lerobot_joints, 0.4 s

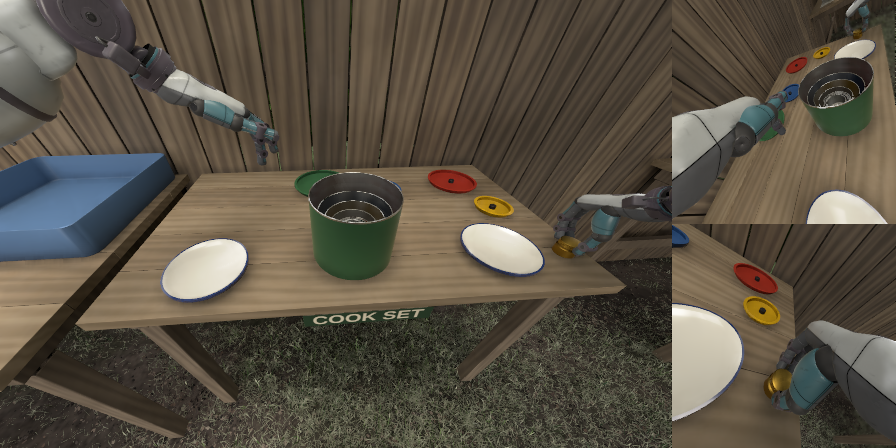R joints -44 84 78 108 69 -55 33, 645 -639 43, 2 0 -100, 97 -25 2, 37, tips 20 23 154, 33 80 155, 9 80 154. L joints 130 57 -72 109 96 -72 4, 722 176 240, 0 1 -100, -64 76 0, 0, tips 73 -128 91, 30 -112 155, 6 -160 147. Torso joints 278. Base. Head -4 39. Camera 263 -5 438, 77 -5 -63, -7 -100 0
{"right_j1.pos": -43.6, "right_j2.pos": 84.0, "right_j3.pos": 77.9, "right_j4.pos": 108.4, "right_j5.pos": 68.7, "right_j6.pos": -55.2, "right_j7.pos": 33.3, "right_grip.pos": 31, "right_thumb_x.pos": 20.0, "right_thumb_y.pos": 22.9, "right_thumb_z.pos": 153.5, "right_index_x.pos": 33.0, "right_index_y.pos": 79.8, "right_index_z.pos": 154.8, "right_middle_x.pos": 8.5, "right_middle_y.pos": 80.2, "right_middle_z.pos": 154.4, "left_j1.pos": 129.6, "left_j2.pos": 56.5, "left_j3.pos": -72.0, "left_j4.pos": 108.8, "left_j5.pos": 95.9, "left_j6.pos": -72.3, "left_j7.pos": 4.0, "left_grip.pos": 0, "left_thumb_x.pos": 73.2, "left_thumb_y.pos": -128.1, "left_thumb_z.pos": 91.1, "left_index_x.pos": 29.8, "left_index_y.pos": -112.5, "left_index_z.pos": 154.9, "left_middle_x.pos": 5.7, "left_middle_y.pos": -159.9, "left_middle_z.pos": 147.1, "t1.pos": 278.2, "forward.pos": 0.0, "left.pos": 0.0, "turn_left.pos": 0.0, "pan.pos": -3.8, "tilt.pos": 39.2}

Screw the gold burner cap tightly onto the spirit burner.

{"right_j1.pos": -42.2, "right_j2.pos": 89.1, "right_j3.pos": 75.1, "right_j4.pos": 112.4, "right_j5.pos": 51.0, "right_j6.pos": -76.7, "right_j7.pos": 77.2, "right_grip.pos": 18, "right_thumb_x.pos": 25.0, "right_thumb_y.pos": 49.8, "right_thumb_z.pos": 147.6, "right_index_x.pos": 31.4, "right_index_y.pos": 66.5, "right_index_z.pos": 150.7, "right_middle_x.pos": 8.1, "right_middle_y.pos": 69.1, "right_middle_z.pos": 150.2, "left_j1.pos": 129.6, "left_j2.pos": 56.4, "left_j3.pos": -72.0, "left_j4.pos": 108.7, "left_j5.pos": 95.8, "left_j6.pos": -72.3, "left_j7.pos": 4.0, "left_grip.pos": 0, "left_thumb_x.pos": 72.9, "left_thumb_y.pos": -128.3, "left_thumb_z.pos": 91.0, "left_index_x.pos": 29.8, "left_index_y.pos": -112.7, "left_index_z.pos": 154.9, "left_middle_x.pos": 5.6, "left_middle_y.pos": -160.0, "left_middle_z.pos": 147.1, "t1.pos": 278.1, "forward.pos": -0.1, "left.pos": 0.0, "turn_left.pos": 0.0, "pan.pos": -3.8, "tilt.pos": 39.2}
